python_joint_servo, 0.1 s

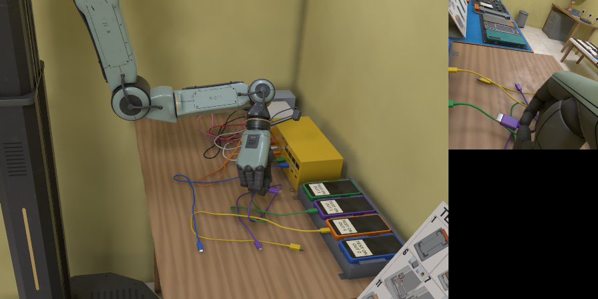R joints 5 6 92 -38 -104 118, 496 -174 64, 21 -12 -97, -58 -82 -2, 0, tips 22 47 129, 25 64 131, 8 52 85, -13 49 75. Torso joints 761. Base. Camera 127 -1262 830, 20 85 -49, 98 -20 5
arm.servo_j([0.083, 0.111, 1.599, -0.665, -1.813, 2.053])
arm.gripper.move(0.000)
arm.move_thumb(0.022, 0.047, 0.129)
arm.move_index(0.025, 0.064, 0.131)
arm.move_middle(0.008, 0.052, 0.085)
arm.move_ring(-0.013, 0.049, 0.075)
torso.move(0.761)
base.move(0.000, 0.000, 0.000)

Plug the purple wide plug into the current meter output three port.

arm.servo_j([-0.036, 0.033, 1.682, -0.673, -1.744, 2.001])
arm.move_thumb(0.023, 0.051, 0.127)
arm.move_index(0.025, 0.061, 0.129)
arm.move_middle(0.008, 0.052, 0.084)
